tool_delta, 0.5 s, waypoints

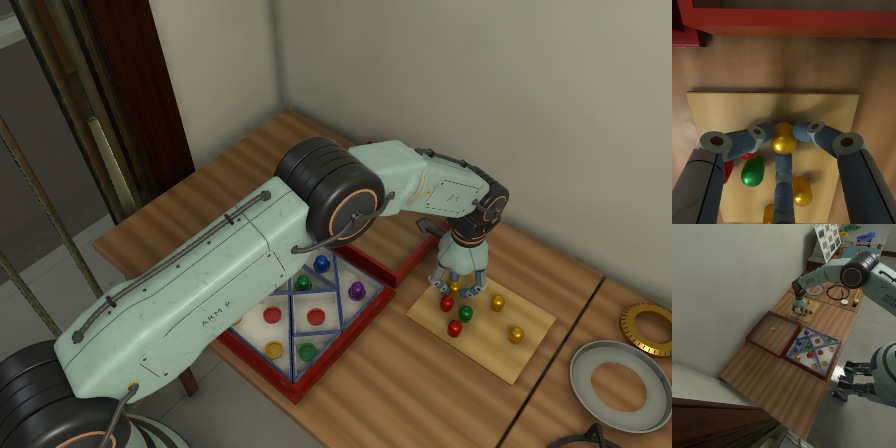R 224 888 625, 0 100 0, 93 0 36, 24, tips 0 -19 147, 16 10 147, -18 10 147. Base. Camera 920, -1 75 66, 100 1 0

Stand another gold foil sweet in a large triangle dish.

R503492471500500500483t500505498i493496497m506497497 B500500500
